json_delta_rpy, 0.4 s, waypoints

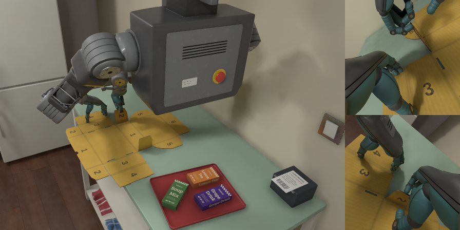R 475 66 75, -26 -6 -96, 96 -11 -25, 23, tips 16 17 107, 18 67 104, 6 43 74, -10 40 66. L 566 157 16, 2 -1 -100, -24 97 -2, 85, tips 15 4 124, 21 -97 125, 4 -97 125, -12 -98 122. Base. Camera -738 481 865, 73 -43 -53, -48 -87 5

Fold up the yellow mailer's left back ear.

{"right": {"position": {"x": -50.6, "y": -3.4, "z": -14.4}, "rotation": {"roll": -0.4, "pitch": 1.2, "yaw": 0.1}, "grip": 0.29, "thumb": {"thumb_x": -0.3, "thumb_y": -0.6, "thumb_z": -0.4}, "index": {"index_x": -2.8, "index_y": 10.5, "index_z": 6.1}, "middle": {"middle_x": -0.2, "middle_y": 0.0, "middle_z": -0.3}}, "left": {"position": {"x": -7.6, "y": 2.2, "z": -19.2}, "rotation": {"roll": 1.0, "pitch": 0.8, "yaw": 0.1}, "grip": 0.74, "thumb": {"thumb_x": -2.6, "thumb_y": -7.9, "thumb_z": 0.9}, "index": {"index_x": -0.1, "index_y": -0.1, "index_z": 0.0}, "middle": {"middle_x": -3.7, "middle_y": -5.9, "middle_z": 1.9}, "ring": {"ring_x": 0.0, "ring_y": 0.2, "ring_z": 0.0}}, "base": {"forward": -0.3, "left": -0.1, "turn_left": 0.0}}
